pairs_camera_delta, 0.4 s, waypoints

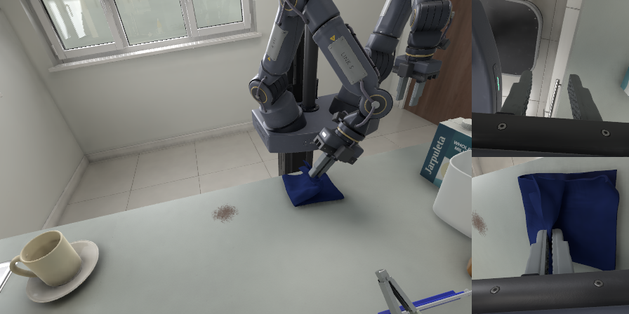R 217 44 674, -47 76 46, 88 35 32, 4. L 528 -180 762, 12 82 56, 28 52 -81, 40. Camera 497, -12 -82 -56

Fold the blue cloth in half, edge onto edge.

R: position x=+4 y=+2 z=+1 rotation rx=+0.0 ry=+0.0 rz=-0.1 grip=+1 | L: position x=+0 y=+0 z=+0
